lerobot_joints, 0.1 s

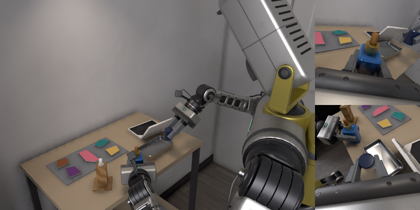R joints 13 57 -15 133 -110 63 -5, 407 -163 91, 48 59 -65, 78 -63 0, 32. L joints 16 24 -37 107 61 -28 148, 470 -25 42, 54 -83 -17, -84 -54 0, 40. Torso joints 312. Base. Camera 76 648 627, 38 -82 -43, -91 -42 0
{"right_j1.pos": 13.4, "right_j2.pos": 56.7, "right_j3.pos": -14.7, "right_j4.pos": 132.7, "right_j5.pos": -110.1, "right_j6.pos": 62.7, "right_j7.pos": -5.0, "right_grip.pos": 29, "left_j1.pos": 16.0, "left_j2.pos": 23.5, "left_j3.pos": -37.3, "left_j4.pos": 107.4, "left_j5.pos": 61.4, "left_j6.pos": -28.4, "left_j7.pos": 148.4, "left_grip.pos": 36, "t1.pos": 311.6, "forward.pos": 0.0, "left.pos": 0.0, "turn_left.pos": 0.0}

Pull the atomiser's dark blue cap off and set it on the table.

{"right_j1.pos": -4.7, "right_j2.pos": 66.1, "right_j3.pos": -3.2, "right_j4.pos": 131.6, "right_j5.pos": -102.0, "right_j6.pos": 51.6, "right_j7.pos": -14.7, "right_grip.pos": 20, "left_j1.pos": 16.1, "left_j2.pos": 23.4, "left_j3.pos": -37.3, "left_j4.pos": 107.4, "left_j5.pos": 61.2, "left_j6.pos": -28.6, "left_j7.pos": 148.6, "left_grip.pos": 27, "t1.pos": 311.0, "forward.pos": 0.0, "left.pos": 0.0, "turn_left.pos": 0.0}
